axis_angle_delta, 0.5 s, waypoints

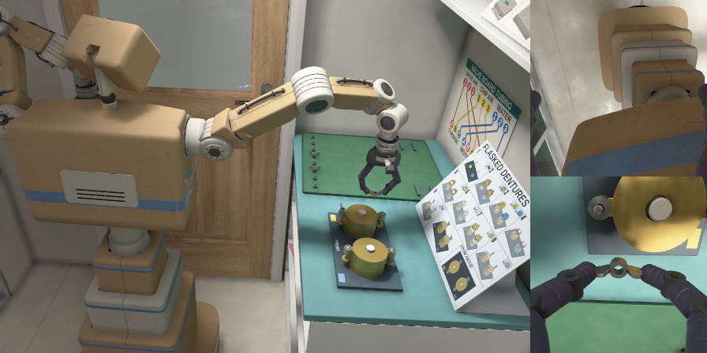R 63 -742 131, 0 0 -100, -1 100 0, 34, tips 0 -26 145, 0 25 146. L 184 129 172, 0 0 -100, 0 -100 0, 126, tips 0 75 146, 0 -74 147. Base. Camera -1005 -456 895, 82 3 -57, 7 -100 4

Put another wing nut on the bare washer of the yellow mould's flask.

right position: 0.0 0.1 0.0; rotation: 0.28 -0.89 0.37 0.1; gripper: 2.0; thumb: 0.0 1.2 -0.4; index: 0.0 -1.9 -0.6
left position: 0.0 0.1 0.0
base: -3.8 -2.0 0.0
